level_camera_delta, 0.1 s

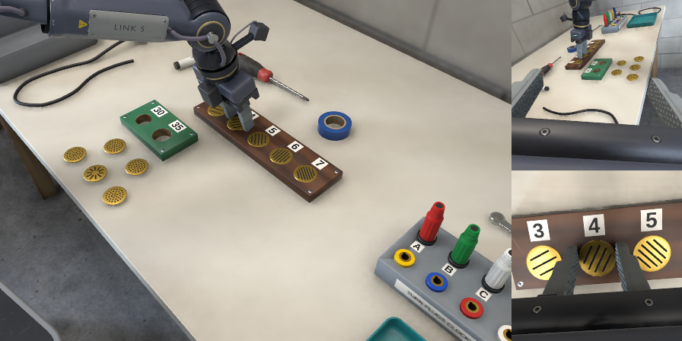R -41 566 680, 19 97 17, 66 0 -75, 39. L -593 394 826, 91 7 -42, -42 30 -86, 110. Camera 1398, -1 72 69, 100 2 0

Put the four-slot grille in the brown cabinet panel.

R500500500500500500515 L500500500500500500500
